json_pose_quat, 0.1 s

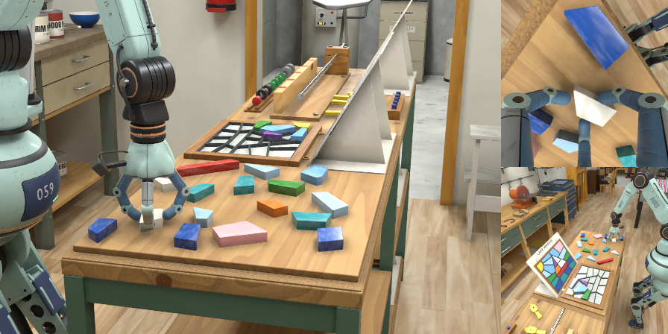R 378 -185 21, 0 -1 -100, -29 96 -1, 44, tips 0 -30 133, 26 15 133, -26 15 133. Base. Camera 855 -1368 519, -23 93 -30, 97 25 0
{"arm": {"position": [0.378, -0.185, 0.021], "rotation": [0.001, -0.146, 0.989, -0.003], "gripper": 0.044, "thumb": [0.000, -0.030, 0.133], "index": [0.026, 0.015, 0.133], "middle": [-0.026, 0.015, 0.133]}, "base": [0.000, 0.000, 0.000]}

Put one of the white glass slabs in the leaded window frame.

{"arm": {"gripper": 0.039, "thumb": [0.000, -0.030, 0.134], "index": [0.025, 0.015, 0.133], "middle": [-0.021, 0.012, 0.133]}}
